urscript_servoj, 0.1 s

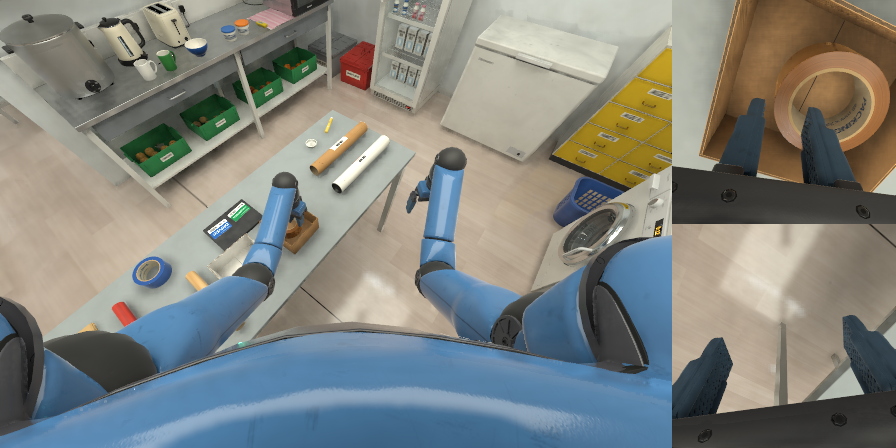R joints 17 21 93 0 -114 -17, 529 -350 196, 0 0 -100, 0 100 0, 94. L joints -12 25 67 0 -93 -18, 577 111 90, 0 0 -100, 51 86 0, 33. Torso joints 845. Base. Camera 96 -6 893, 49 -4 -87, -8 -100 0
servoj([0.2912, 0.3644, 1.6270, -0.0001, -1.9919, -0.2912]) # right
rq_move(0) # right
servoj([-0.2078, 0.4432, 1.1708, 0.0000, -1.6152, -0.3220]) # left
rq_move(165) # left
set_torso([0.845])
set_base([0.000, 0.000, 0.0000])

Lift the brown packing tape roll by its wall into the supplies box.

servoj([-0.2078, 0.4430, 1.3291, 0.0000, -1.7739, -0.3219]) # left
rq_move(57) # left
set_base([0.000, 0.000, -0.0004])
